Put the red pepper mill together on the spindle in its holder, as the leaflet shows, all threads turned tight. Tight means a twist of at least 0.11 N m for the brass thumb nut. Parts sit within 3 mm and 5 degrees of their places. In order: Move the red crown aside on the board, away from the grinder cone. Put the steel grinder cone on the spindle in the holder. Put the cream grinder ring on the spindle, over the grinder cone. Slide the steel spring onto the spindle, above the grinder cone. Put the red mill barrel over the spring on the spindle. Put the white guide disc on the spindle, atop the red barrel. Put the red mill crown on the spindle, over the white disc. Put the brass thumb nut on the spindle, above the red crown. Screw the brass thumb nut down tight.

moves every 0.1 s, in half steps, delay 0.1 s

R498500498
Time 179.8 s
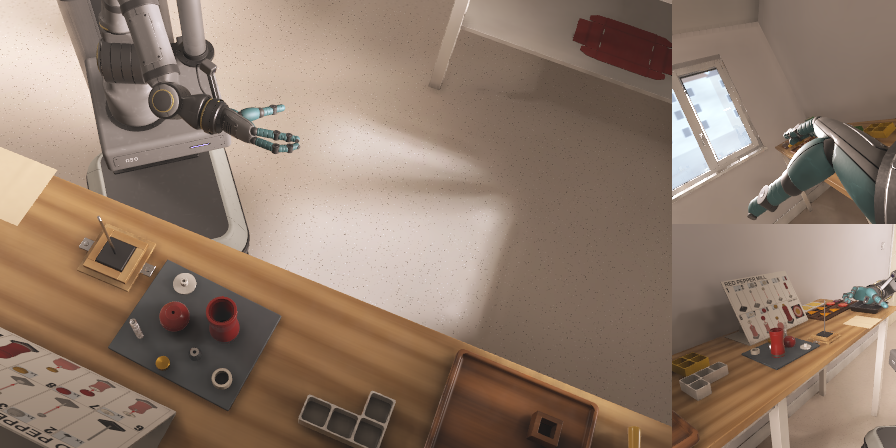C562 R498755432596515524527472408081t513490603i518589604m503590605e416728510

B502502500
B506509500
B511518500
B517528500
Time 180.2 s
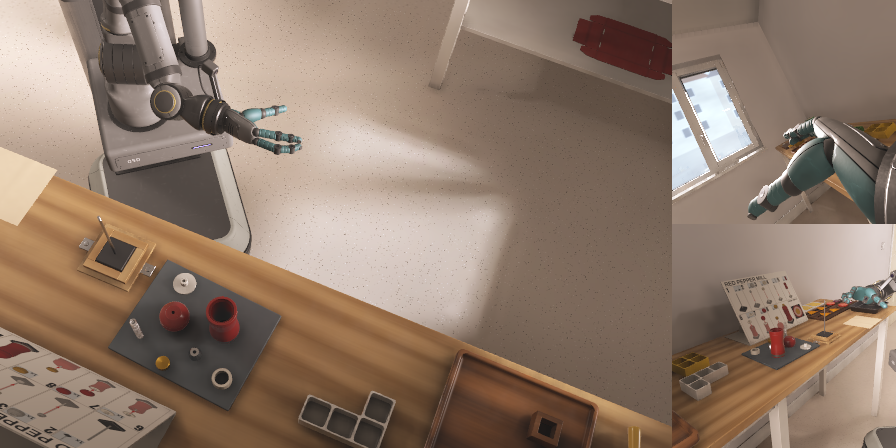C562 R500755431596515524527472408081t513490603i518589604m503590605e418728510

B522536500
B527543499
R502500498 B531548499
B534553500
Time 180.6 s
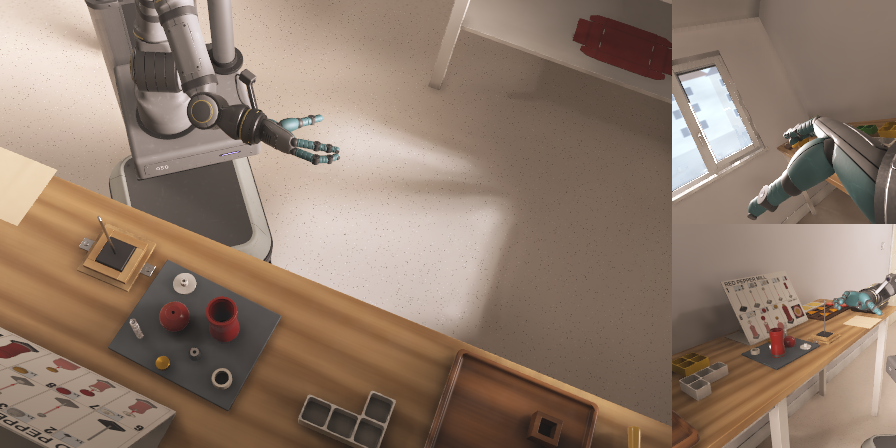C562 R518755427596515524527472408081t513490603i518589604m503590605e434728505

B536556500
B537558499
B537559499
B536558499
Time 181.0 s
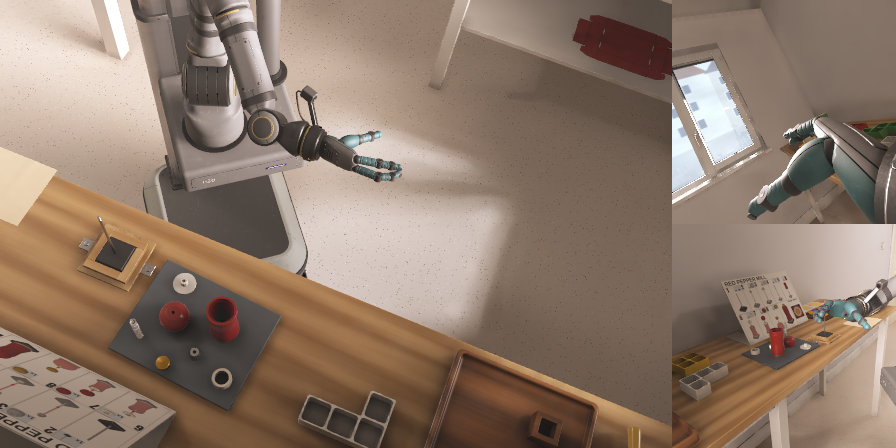C562 R546755419596515524527472408081t513490603i518589604m503590605e461728498

B534555500
B531550500
B528545500
B524538499
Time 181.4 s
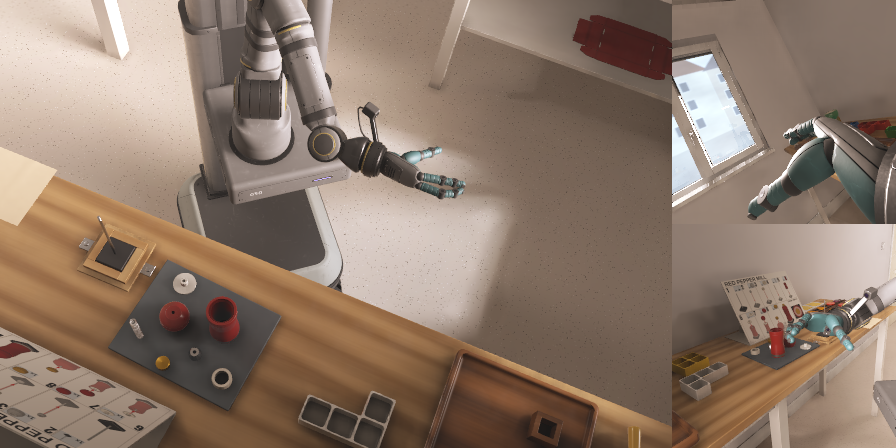C562 R572755412596515524527472408081t513490603i518589604m503590605e487728491

B519530499
B514522500
B508513500
hold
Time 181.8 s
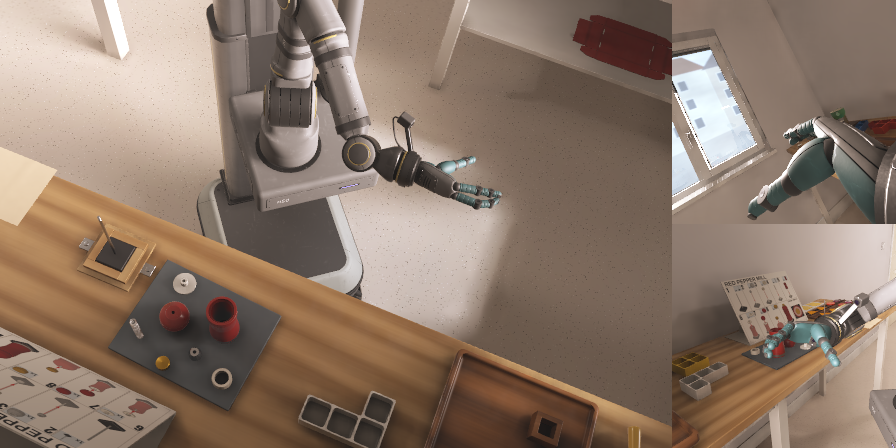C562 R585755408596515524527472408081t513490603i518589604m503590605e503728487

hold
hold
hold
hold
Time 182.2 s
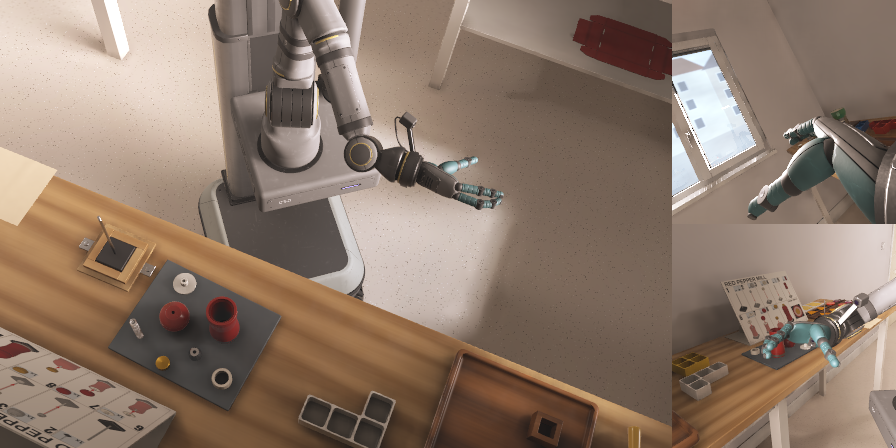C562 R585755409596515523527472408081t513490603i518589604m503590605e504728487

Rm500497500
Ri498500500m500480498
Ri496500500m501457483
Ri496500500m502454463
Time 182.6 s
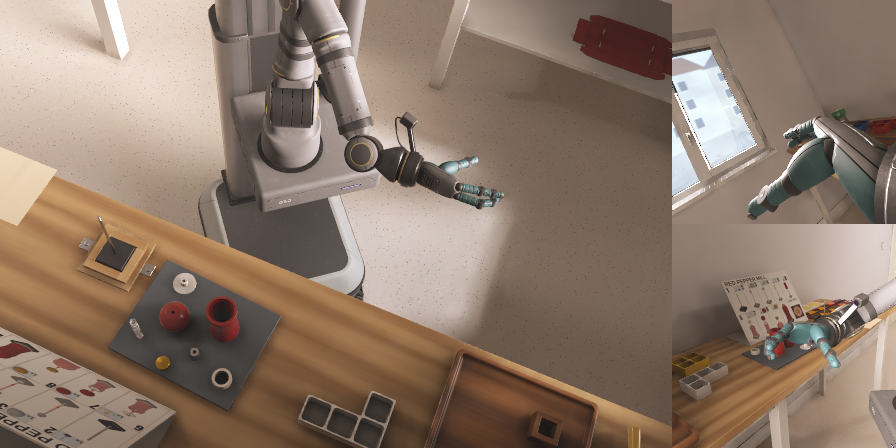C562 R585755409596515523527472408080t513490603i517589604m504576604e504728487

Ri497500500m501471463
Rm501490478
hold
Rm500499495
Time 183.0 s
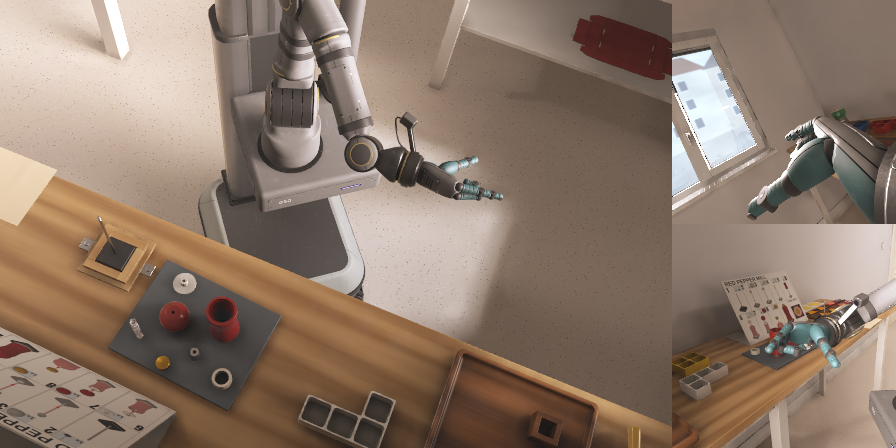C562 R585755409596515523527472408061t513490603i513589604m505537566e504728487

hold
R496496491
R486488470498502500500
R467476437496504499500
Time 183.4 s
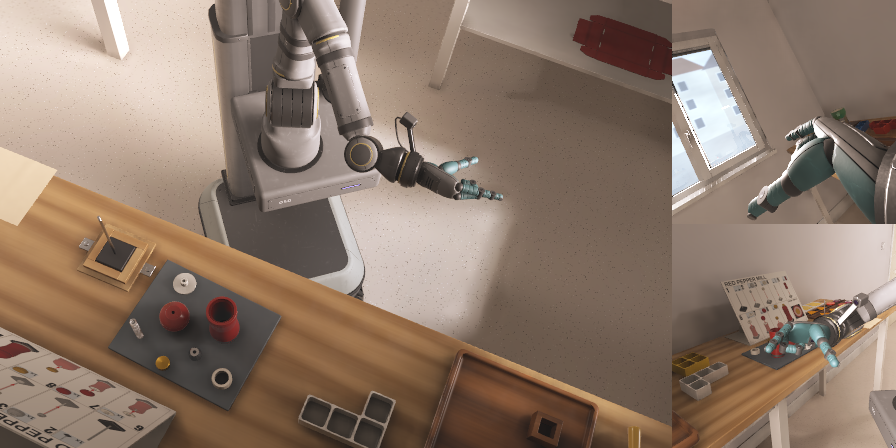C562 R585754408596515523527472408061t513489603i513589604m505537562e504728487

R439464396496508501500
R401458357493514503500
R352460326492520508500
R299474308493526515500
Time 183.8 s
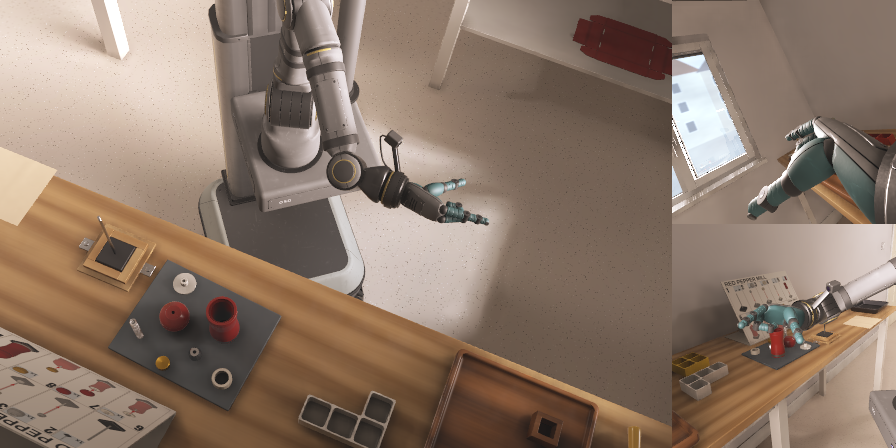C562 R570748385597517516521469407061t513489603i513589604m505537562e503727474

R244498308497532524500
R195528325505538534500e433522389
R156556360514544540500e414532401
R134580406521548544500e397542418
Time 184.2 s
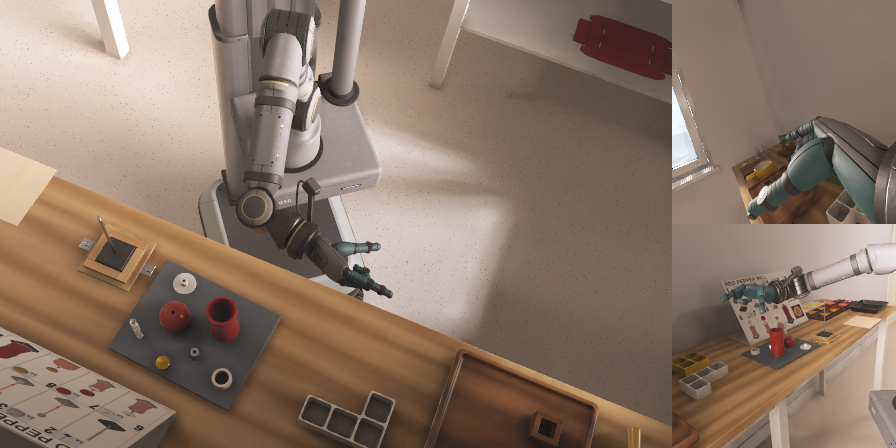C562 R530749357595532500510471405061t513489603i513589604m505537562e497728459

R138596458529548543500e395548438
R165602503536546541500e399550457
R211598536537540535500e412548474
R272582549533534528500e429542486
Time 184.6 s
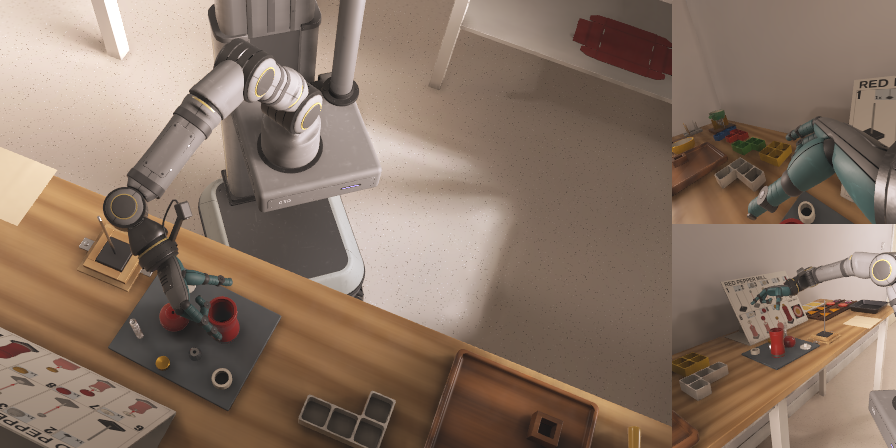C562 R462768350580558483486490402061t513489603i513589604m505537562e476738445

R340560546524524520500e450530495
R411534531516514512500
R462514514
hold
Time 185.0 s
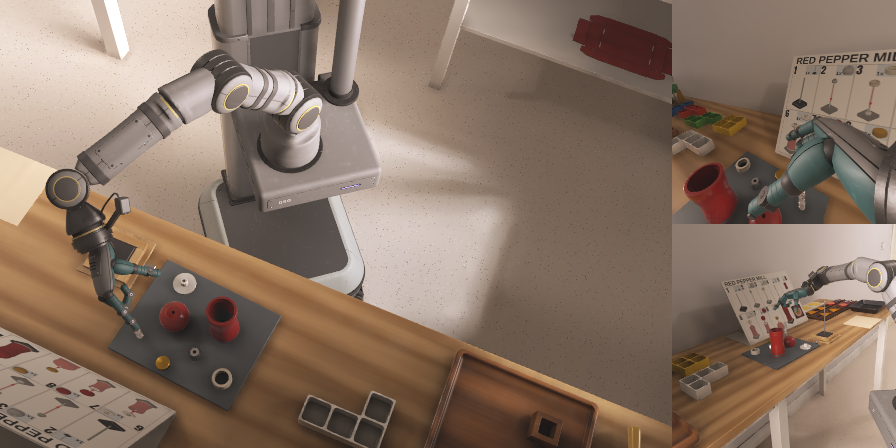C562 R441777357573566482476500403061t513489603i513589604m505537562e469742444

hold
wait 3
R502500498
R505500497
hold
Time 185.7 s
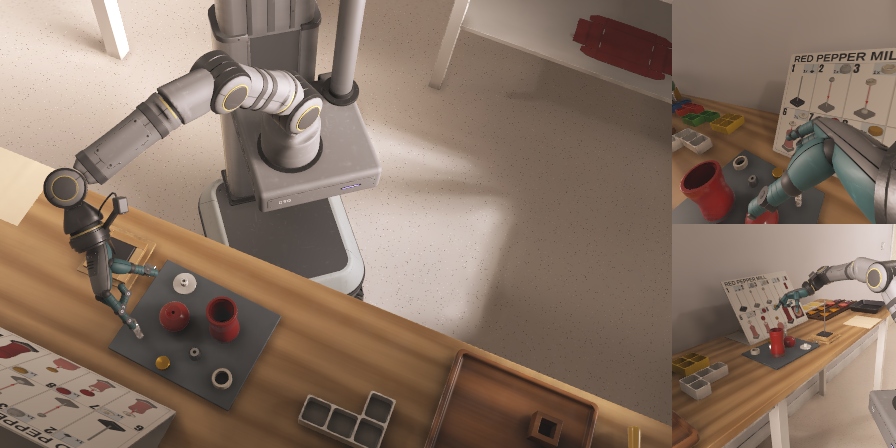C562 R441777357572567482475500403061t513489603i513589604m505537562e469742444

R502498498
hold
hold
hold
R512494503500508500500t500505501i500496501
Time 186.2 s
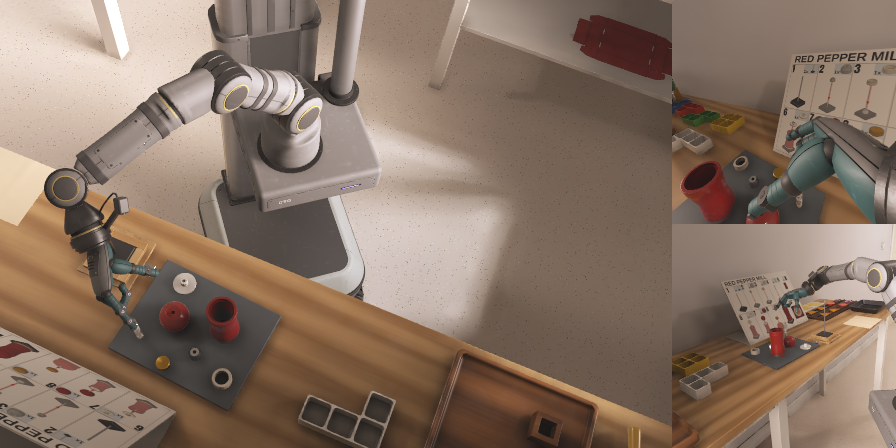C562 R441777356572567482475500403061t513489603i513589604m505537562e469742444

R523494505500514500500t500510501i500490501
R534510502500524500500t500512501i500488501
R538534496500532502500t500513500i500487500
R536558487500540502500t500512500i500487500
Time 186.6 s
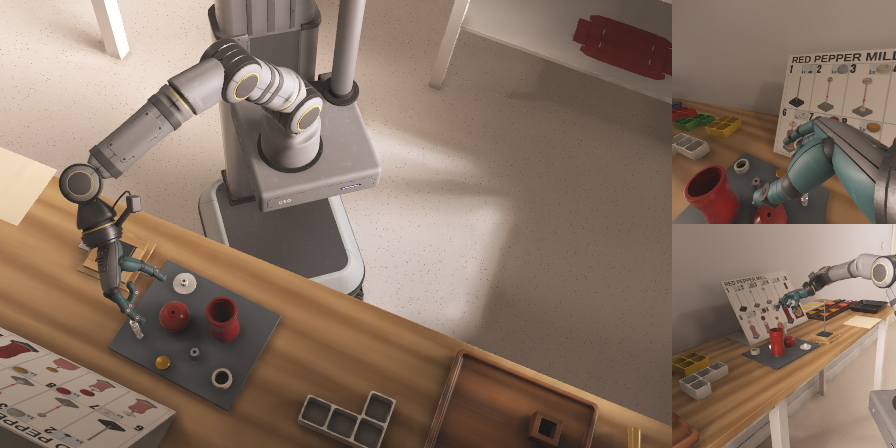C562 R445778356569567473464500407041t513502605i513575605m505537562e475737449

R528570484500542502500t500512500i500488500
R521570480500540500500t500504500i500497500
R514562483500536500500t501512499i501489499m500500499
R509540488502524500500t500502500i500496500m500500501
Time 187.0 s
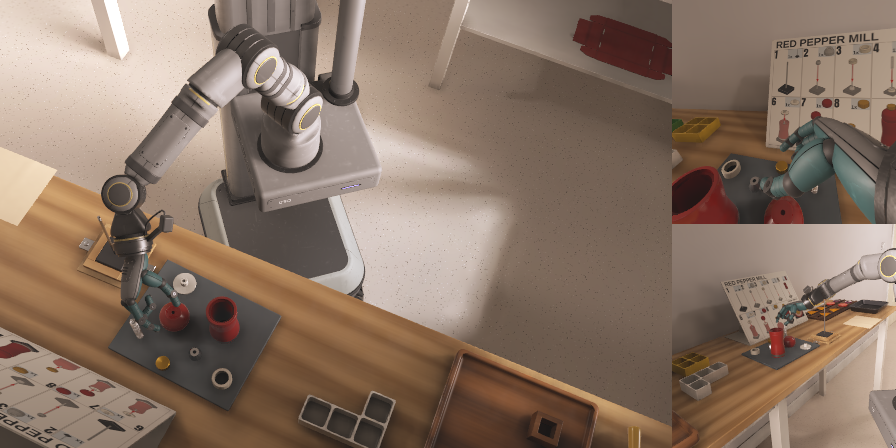C562 R449789353562567458445499417027t513512605i513566605m505537562e480733451

R503520495t500503500m500500501
Rt500505499i500494499m501500500
Rt501516497i501484496m500500497
Rt500502500i500498500m500500499
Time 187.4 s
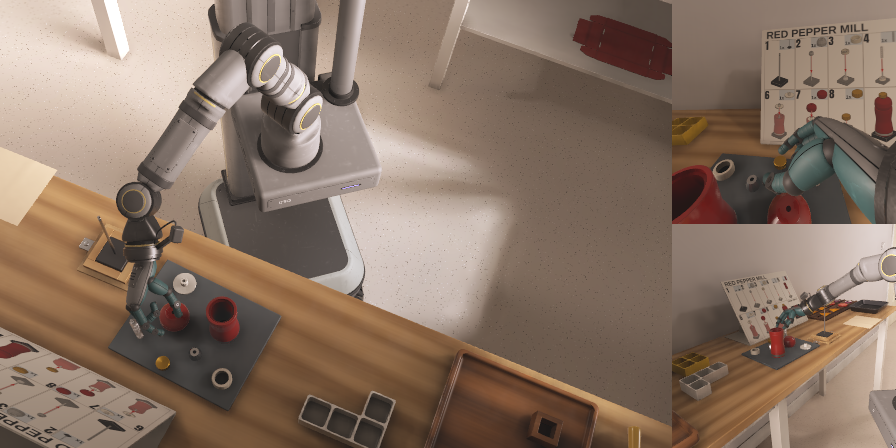C562 R450792352558567454438500421016t513519604i513558605m505537562e482733452

Rt499495501i499507501m500500501
hold
hold
R498500500
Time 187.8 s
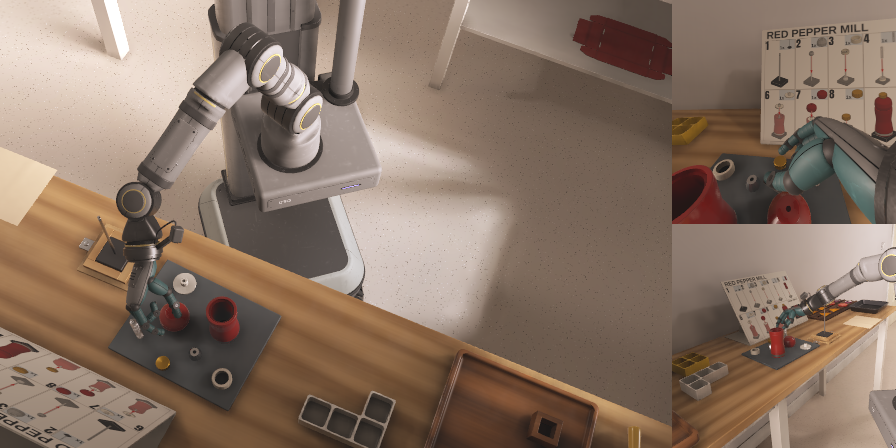C562 R450792352558567454438500421018t512518604i513560605m505537562e482733452

hold
hold
hold
hold
R510512494
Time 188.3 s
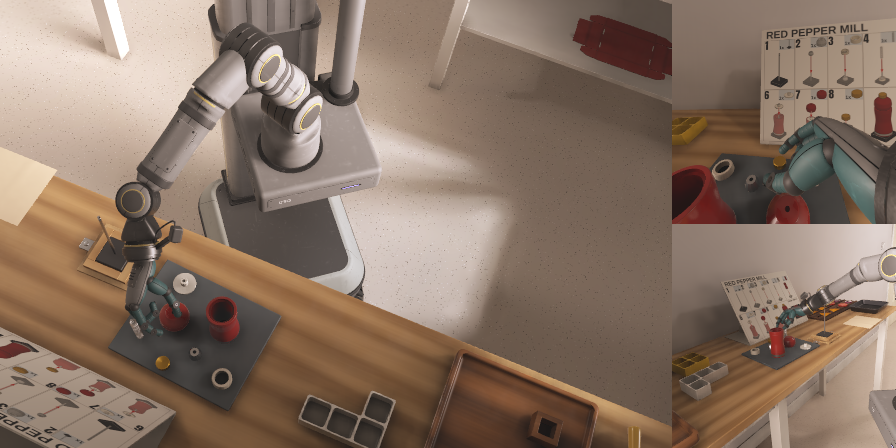C562 R449792352558567454438500421019t512517604i513561605m505537562e482733452

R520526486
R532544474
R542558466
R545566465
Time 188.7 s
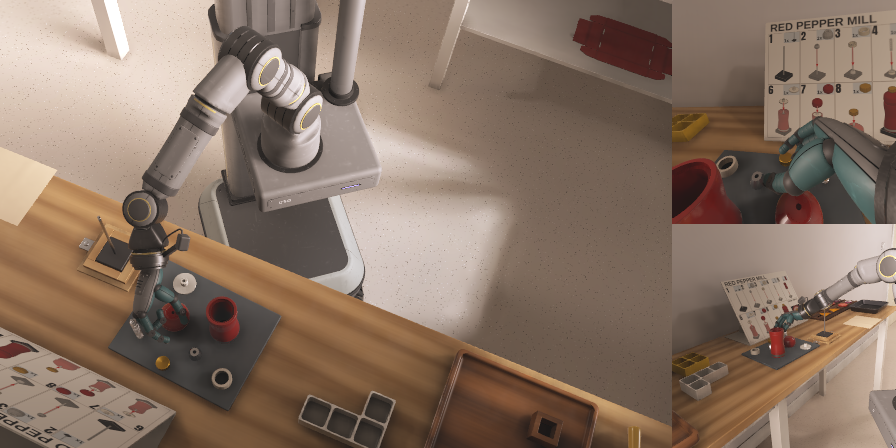C562 R453797350558567454439500421019t512517604i513561605m505537562e481733450

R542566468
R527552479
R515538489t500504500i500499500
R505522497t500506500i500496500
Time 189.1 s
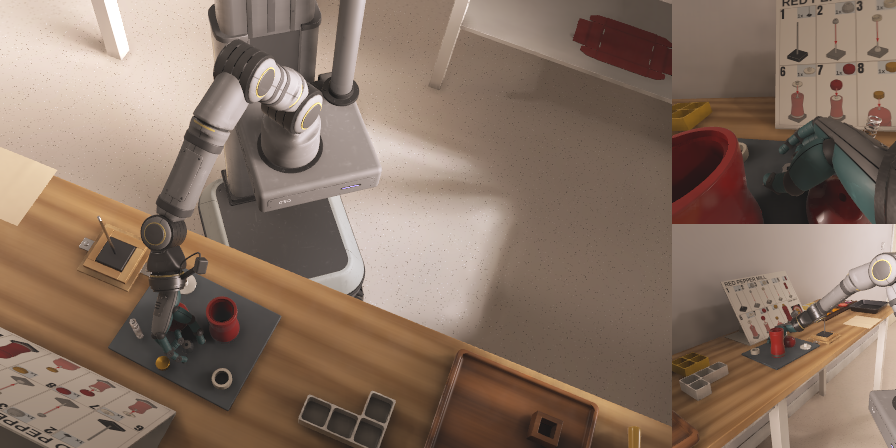C562 R459808345558567454439500421019t512517604i513561605m505537562e479736446

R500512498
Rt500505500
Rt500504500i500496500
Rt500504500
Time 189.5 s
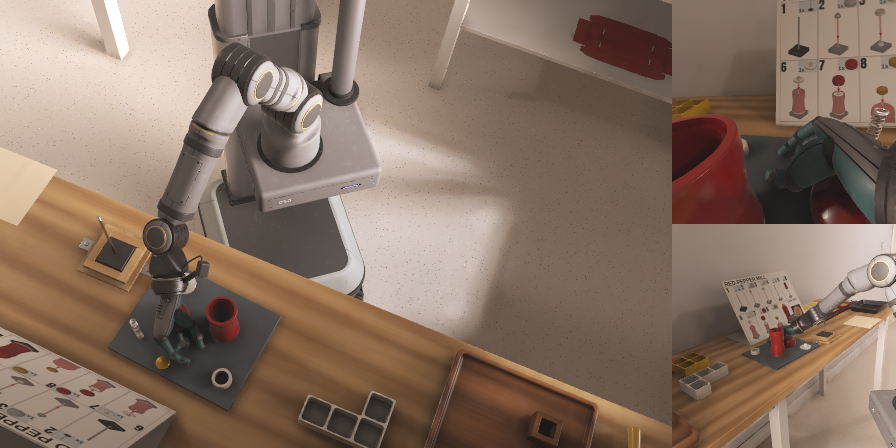C562 R459809344558567454438500421011t512523605i513557605m506536561e479737445

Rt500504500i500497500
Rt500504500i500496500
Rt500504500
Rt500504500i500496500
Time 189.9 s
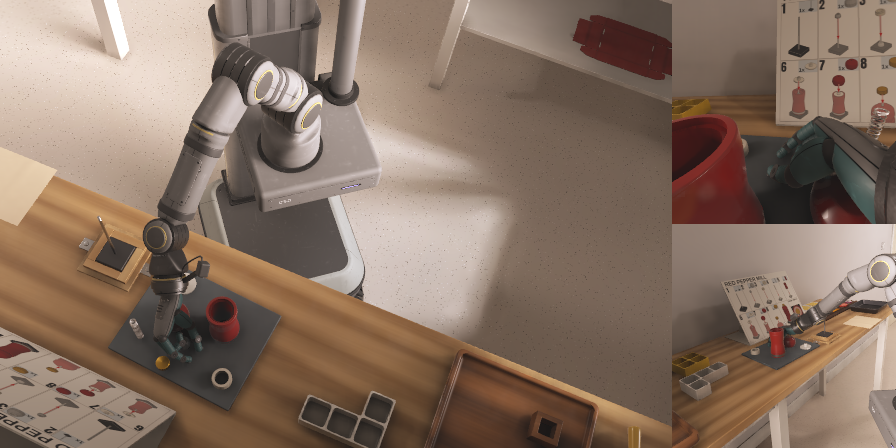C562 R459809344558567454438500421004t513528605i513553605m506536561e479737445

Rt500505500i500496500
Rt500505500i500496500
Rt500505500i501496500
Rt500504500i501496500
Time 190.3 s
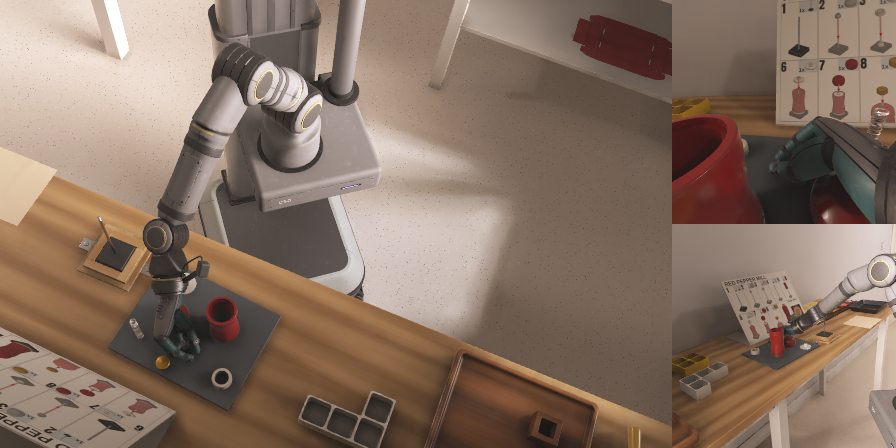C562 R459809344558567454438500421000t513533605i513549605m506536561e479737445

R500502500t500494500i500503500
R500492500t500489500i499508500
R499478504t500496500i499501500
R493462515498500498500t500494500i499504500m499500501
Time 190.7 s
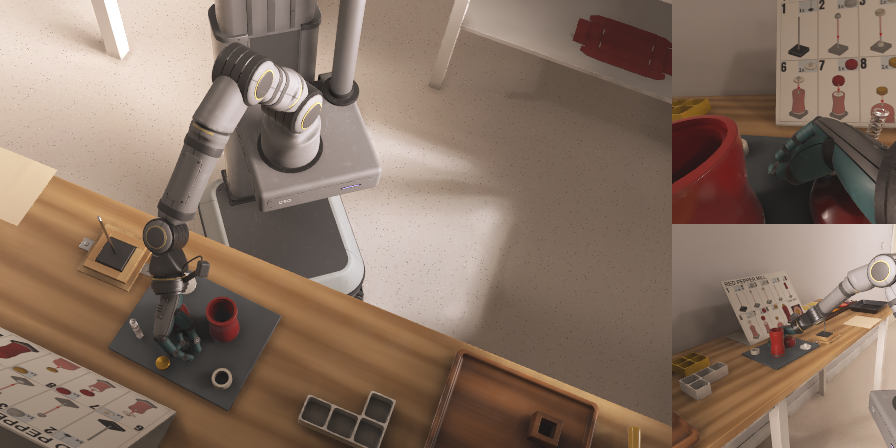C562 R459809345558567455439500421003t513528605i513551605m506537562e479737445

R482450533497502497500t500491500i500508500
R462446561495504495500t500486500i500514500
R444450586493508492500t500483500i500517500
R426468600492510488500t500482500i500518500
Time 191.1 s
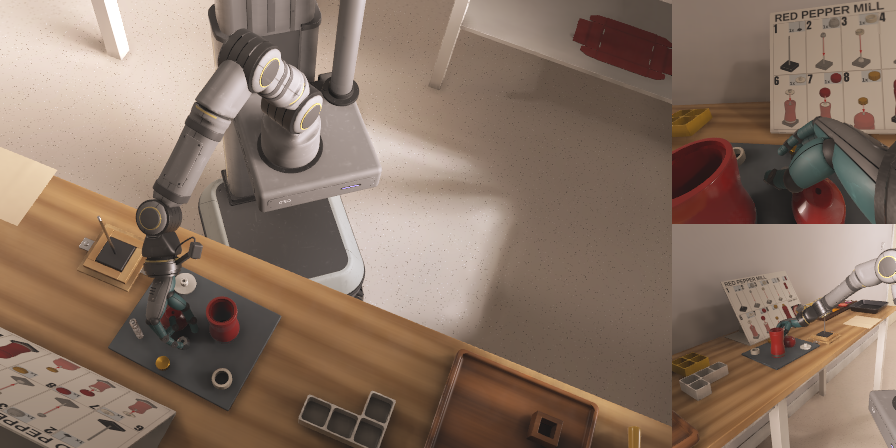C562 R455801351559565452437499422018t513518605i513561605m505537563e481734450

R421490599490510488500t500481500i500518500
R429510580492508490500t500484499i500516499m501500500
R444520557493506492500t500486498i500513498
R466518531
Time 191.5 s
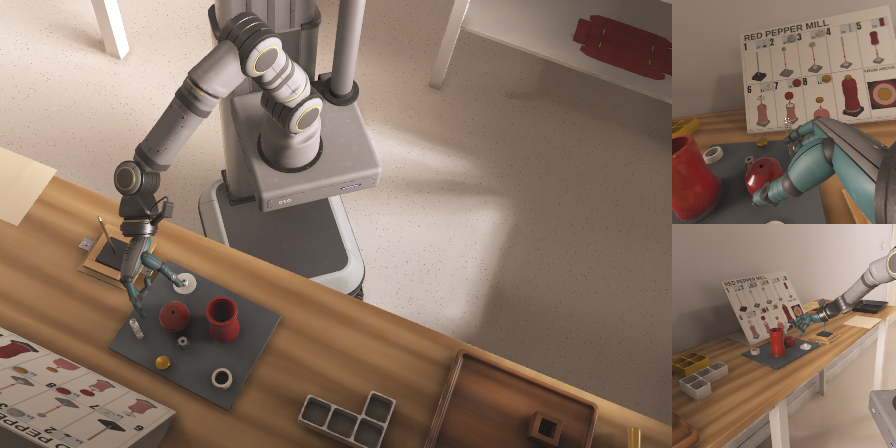C562 R442799368560558445432499426054t513494604i513585605m505537563e480732457

hold
hold
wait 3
Ri502500500m499500508
Ri504500500m498509526
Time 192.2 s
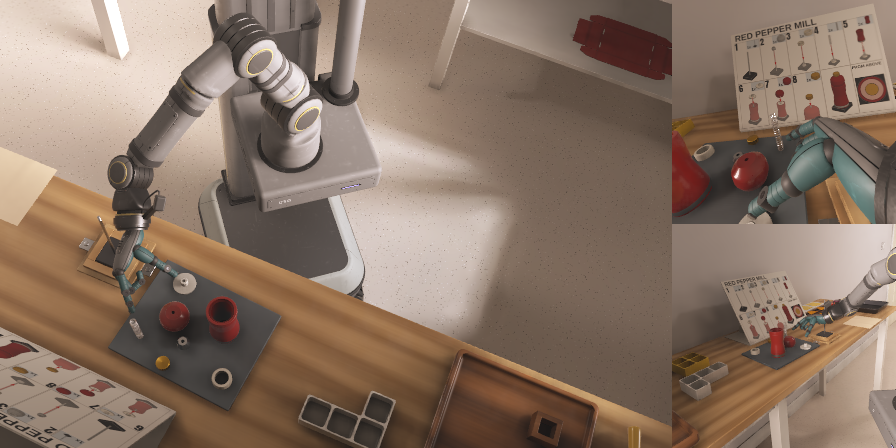C562 R440800370560557444432500427060t513490603i513589604m506537563e479732456

Ri506501500m499534539
Ri505501500m500545532
Rm502541515
Rm502525502
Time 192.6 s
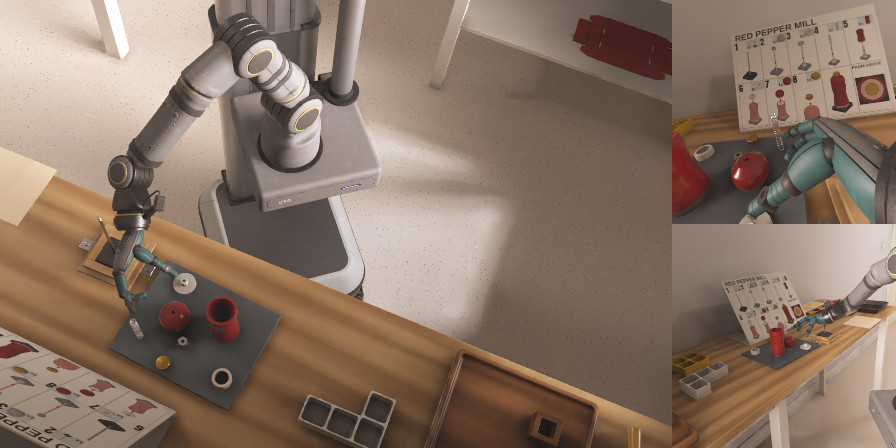C562 R440800370560557444432500427079t513490603i519590604m504572605e479732456

hold
Rm500505500
R503502497t500504501i500491501m500493500
R510508490t500510501m500488500
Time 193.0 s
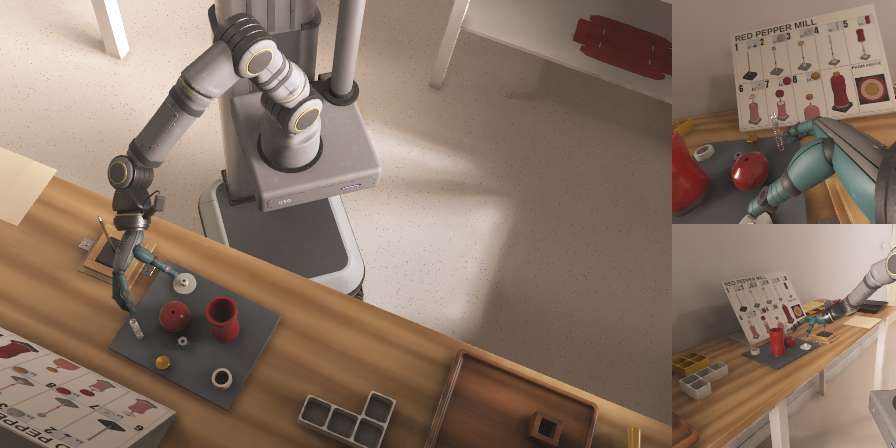C562 R440800370560557444432500427081t513490603i520589604m505589605e479732456

R521518480t500508501i500492501
R532526468t500506500i500495500
R537530463t500504500
R536528465t500504500m500498500
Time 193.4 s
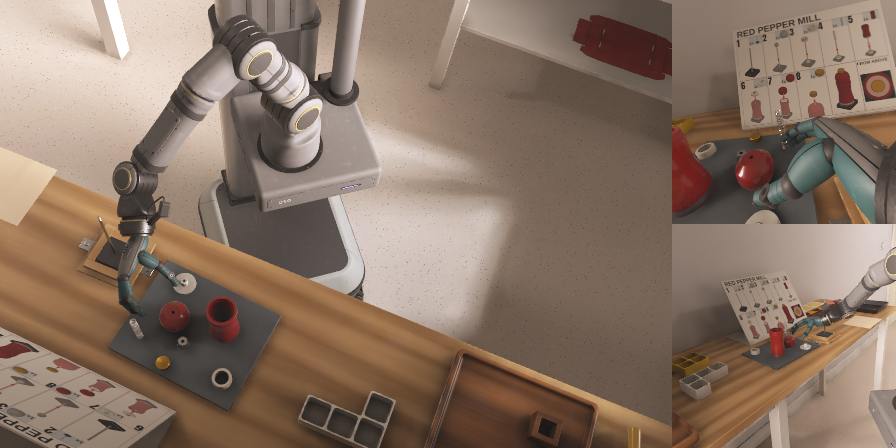C562 R442803367560557444432500427067t513499605i520579605m505578605e479733455

R530524474t500501500m500499500
R523518480t500501500
R515512487
hold
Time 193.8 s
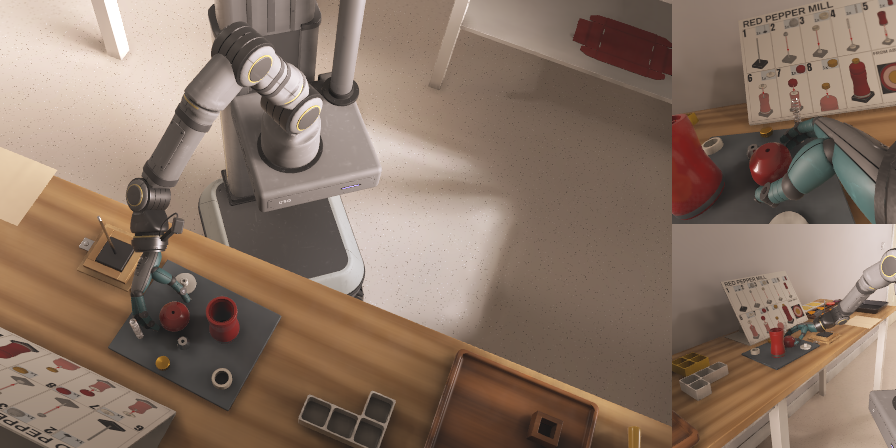C562 R448807362560557444432500427062t513502605i520577605m505576605e478734453

R503502497
hold
Rt500505500i500494500m500495500
hold
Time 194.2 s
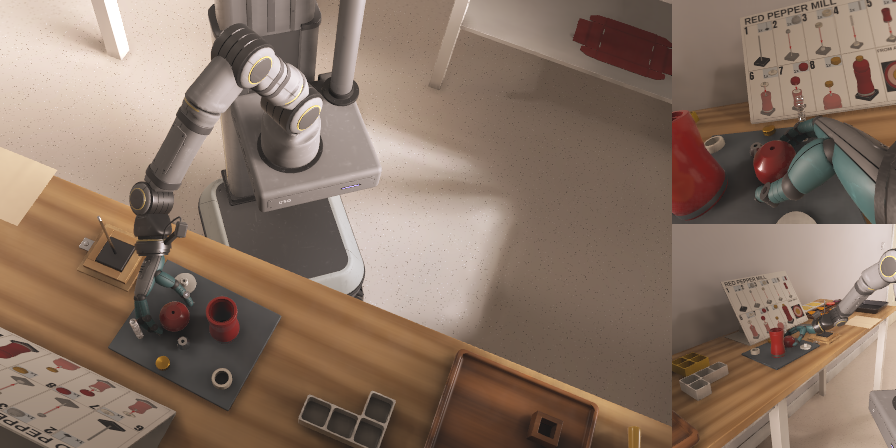C562 R449808361560557444432500427062t513502605i520577605m505576605e478734452

Rt500505500i500494500m500495500
Rt500504500i500494500m500495500
Rt500504500i500495500m500495500
Rt500504500i500495500m500495500
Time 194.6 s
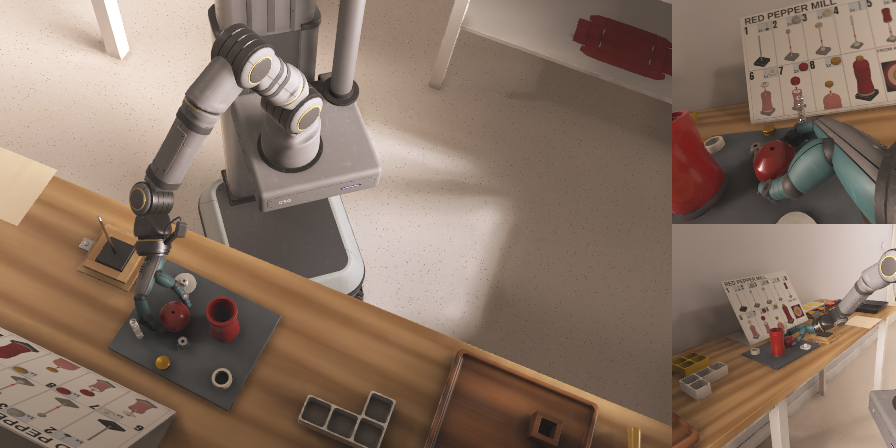C562 R449808361560557444432500427049t513508605i520569605m505570605e478734452

Rt500502500i500499500m500499500
Rt500508500i500498500m500498500
Rt501513499i500495500m500496499
Rt501515499i500494500m500494499
Rt501514498i500492499m500493498
Rt501514498m500492498
Ri499492499
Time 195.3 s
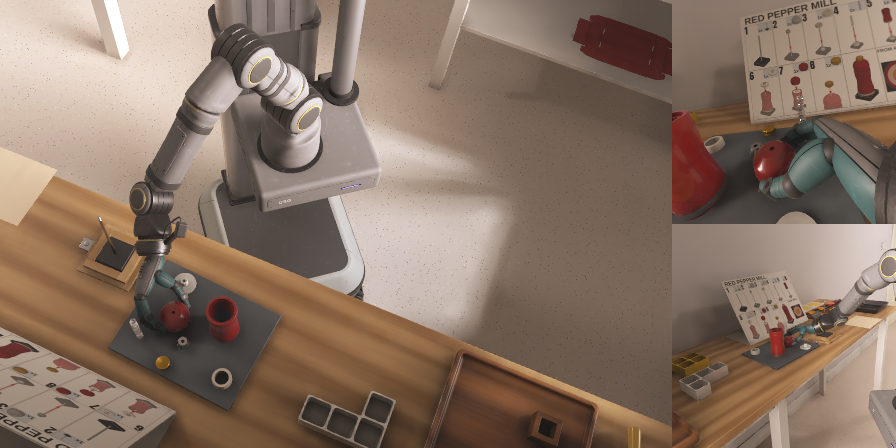C562 R449808361560557444432500427046t513509605i520567605m506568605e478734452

Rm500493499
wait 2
R500484500
R500468500
R503454503
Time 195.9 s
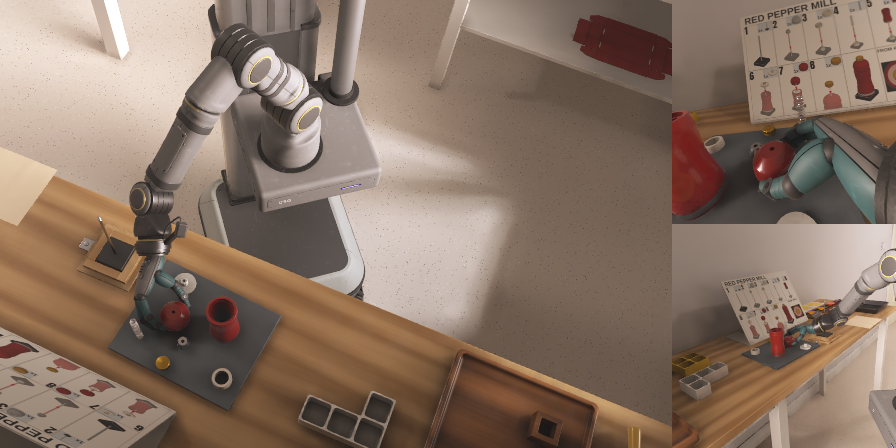C562 R449808361560557444432500427046t513509604i520567605m506568605e479734452

R510450508500498500500
R526456522500490500500
R543468536500482500500
R556488543502476500500
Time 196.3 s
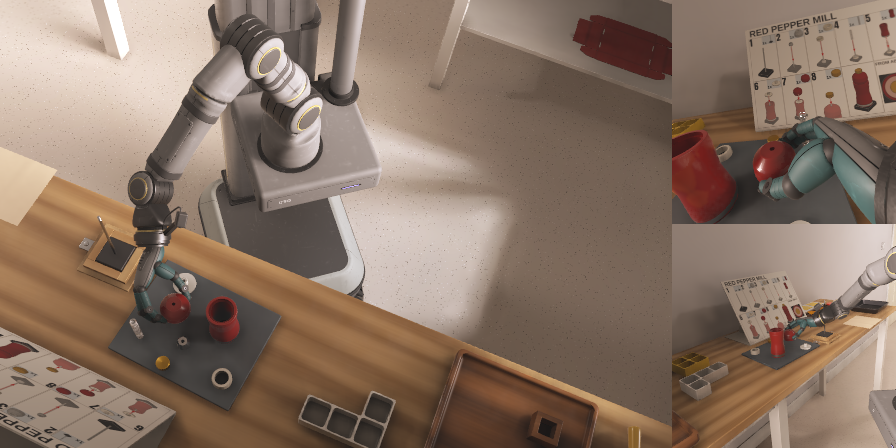C562 R451799364561558446434500425046t513509604i520567605m506568605e484730457

R562504543502476500500
R558520533502480500500
R547530521500486500500
R528538510
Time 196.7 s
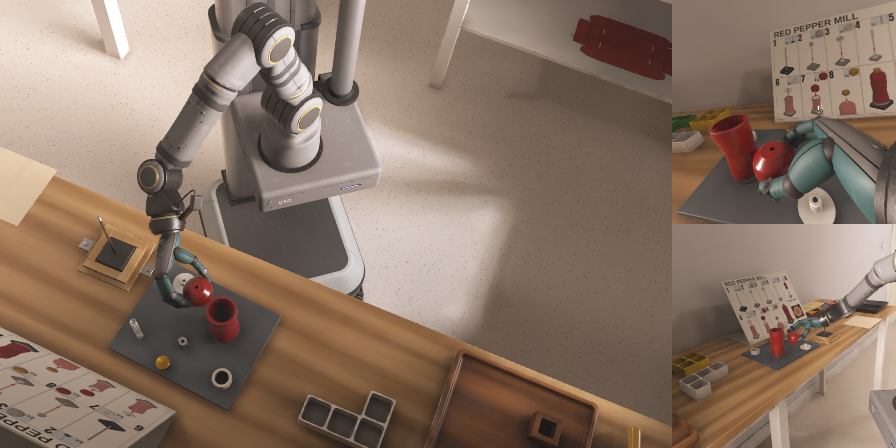C562 R461799370567558454443500418046t513509604i520567605m506568605e487729460

R514542503
R504538501
R502532500
R500518500
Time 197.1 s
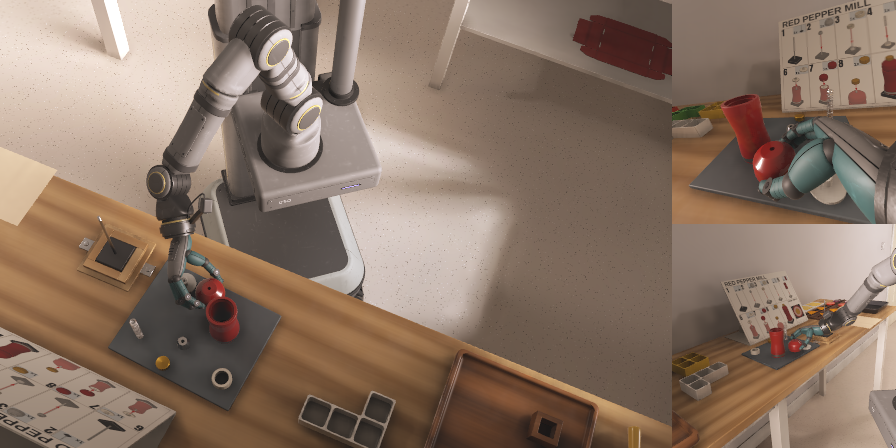C562 R464806372569558456446500416046t513509604i520567605m506568605e485730458

hold
R500502498
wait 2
Rt500511499i499494499m500495499
Rt500504500i500498500m500498500
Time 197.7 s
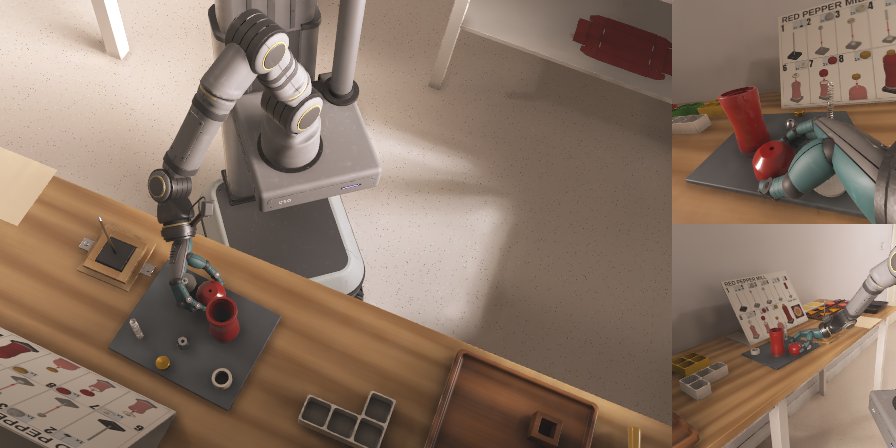C562 R464808372568558456446500416048t514507604i520568605m506569605e484730457

Rt500499500i500501500m500501500
Rt500499500i500501500
Rt500499500i500502500m500502500
Rt500498500i500503500m500503500
Rt500495500i500506500m500506500
Rt499495500i500507500m500507500
hold
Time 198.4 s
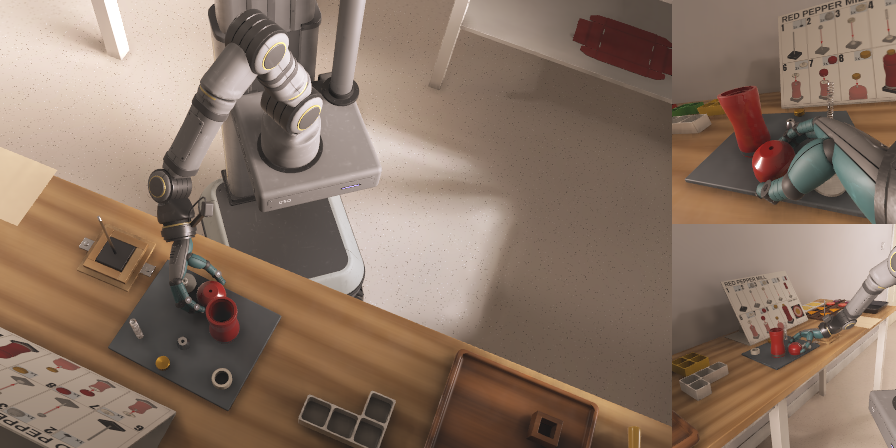C562 R464808372569558456446500416056t513504605i520573605m506573605e484730457

hold
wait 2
R496492501
R491482504t500498500i500503500m499503500
R475476511500506500500t500492500i500509500m499508500
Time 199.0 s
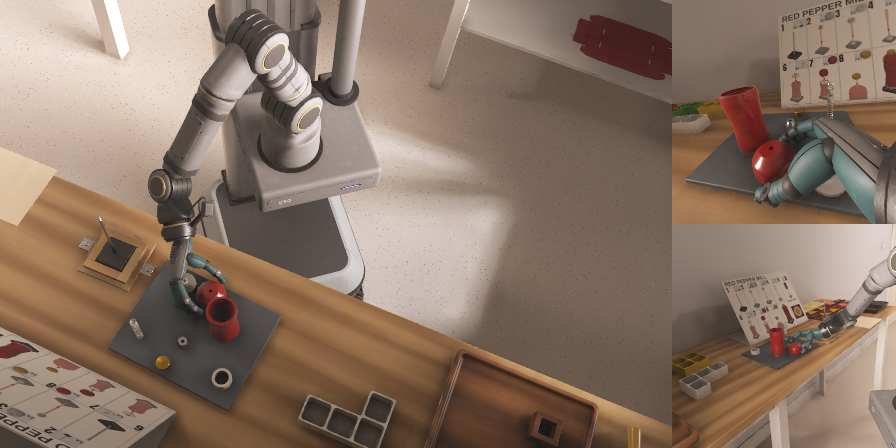C562 R464808372569558456446500416063t513502604i520576605m506577605e484730457

R458476515500512500500t500488499i500511499m500512500
R438476513500522500500
R423476505500530500500i500504499
R416478491500536500500
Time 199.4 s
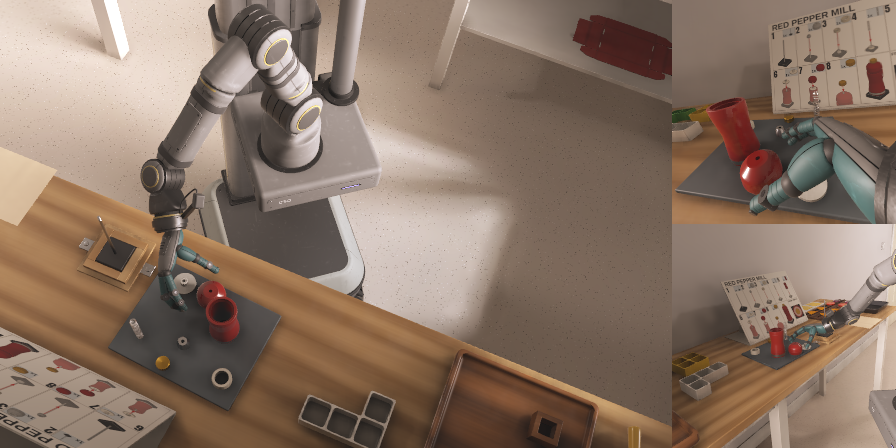C562 R458804374566558452441500419081t513491604i520587605m505588605e485730460

R417482477500538500500
R434488467500534498500
R453492465498528498500
R475494474498518500500
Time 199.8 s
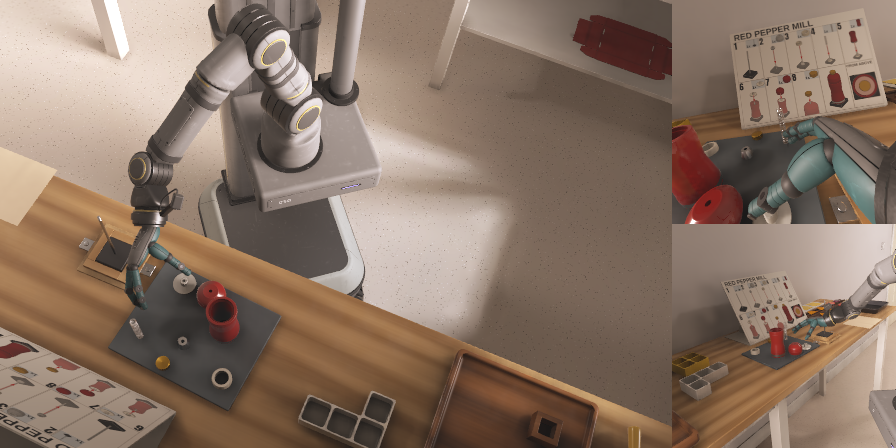C562 R444801371554558439425500433081t512490603i520589604m506589605e484730459

hold
hold
hold
hold
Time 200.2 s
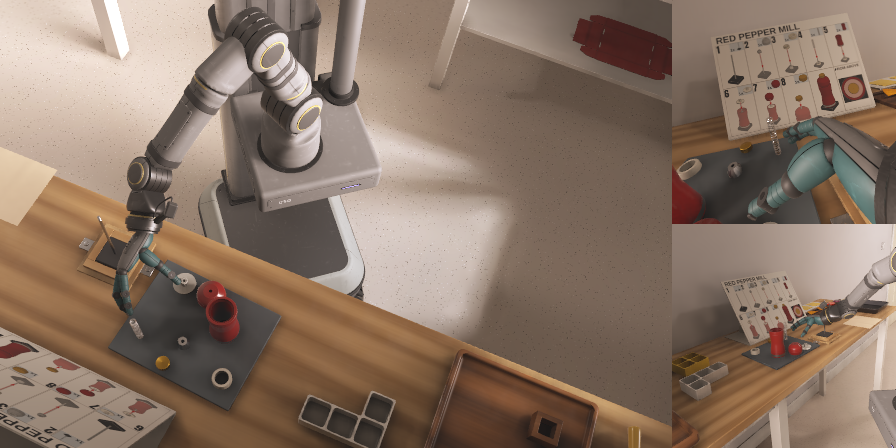C562 R440800368550557435420500439081t512489603i520589604m506589605e484730458

Ri499500500
Ri497500500m499490501
Ri495500500m498464490
Ri494500500m499451470
Rm501463462
